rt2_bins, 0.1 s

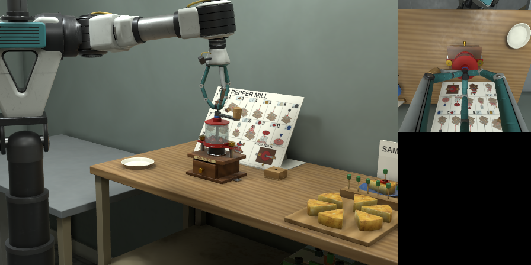R 135 -657 251, 3 -4 -100, 100 -2 3, 13, tips 0 -12 199, 13 7 199, -11 6 199. Base. Camera -1603 19 566, 92 -32 -21, -33 -94 1

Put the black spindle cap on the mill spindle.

0 128 128 130 128 128 128 255 128 128 128 128 128 128 128 128 128 128 128 128
